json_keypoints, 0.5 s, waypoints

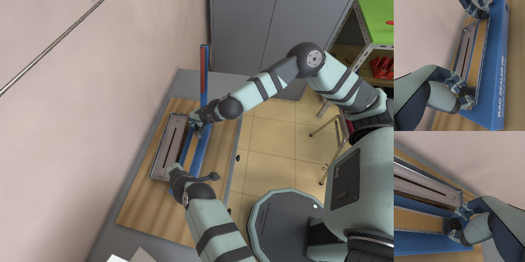R 604 -73 104, 0 1 -100, 92 -39 0, 17, tips 8 24 104, 21 53 105, 4 53 105, -8 36 47. L 565 144 105, 0 -1 -100, -86 51 0, 17, tips 18 -25 104, 20 -55 106, 4 -54 105, -8 -36 47. Base. Camera 374 297 734, 30 -46 -83, -90 -42 -9
{"right": {"points": [603.5, -73.8, 223.7, 586.9, -65.9, 103.7, 620.8, -80.2, 103.7], "thumb": [8.5, 23.7, 104.1], "index": [21.0, 52.8, 105.1], "middle": [4.4, 53.4, 104.6], "ring": [-8.4, 35.9, 47.4]}, "left": {"points": [565.5, 144.8, 225.3, 549.6, 153.3, 105.2, 581.4, 134.6, 105.3], "thumb": [17.5, -24.9, 104.1], "index": [20.1, -54.7, 105.7], "middle": [3.9, -54.0, 104.8], "ring": [-8.3, -35.9, 47.3]}, "base": [0.0, 0.0, 0.000]}

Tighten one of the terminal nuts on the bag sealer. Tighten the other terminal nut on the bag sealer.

{"right": {"points": [604.1, -73.4, 223.2, 584.0, -64.1, 103.3, 624.4, -81.2, 103.2], "thumb": [7.6, 19.5, 104.2], "index": [21.3, 57.1, 105.2], "middle": [5.2, 58.3, 105.0], "ring": [-8.4, 34.9, 47.4]}, "left": {"points": [565.1, 144.7, 225.3, 545.9, 155.2, 105.3, 583.8, 132.7, 105.3], "thumb": [18.1, -20.5, 104.5], "index": [20.0, -59.4, 105.9], "middle": [3.7, -58.8, 105.1], "ring": [-8.3, -34.9, 48.3]}, "base": [0.1, -0.3, -0.001]}
